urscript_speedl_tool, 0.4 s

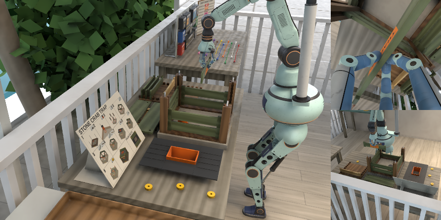R 248 627 1735, 3 100 -1, -96 3 26, 5, tips 0 -17 146, 5 4 145, -6 5 144. Base. Camera 951, 1 47 88, 100 -3 0

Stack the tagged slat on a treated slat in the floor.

speedl(in_tool([0.195, -0.193, -0.023, 0.03, 0.00, 0.00]), a=5)
rq_move(253)
set_thumb([0.000, 0.000, 0.000])
set_index([0.000, 0.000, 0.000])
set_middle([0.000, 0.000, 0.000])
set_base([0.000, 0.000, 0.000])
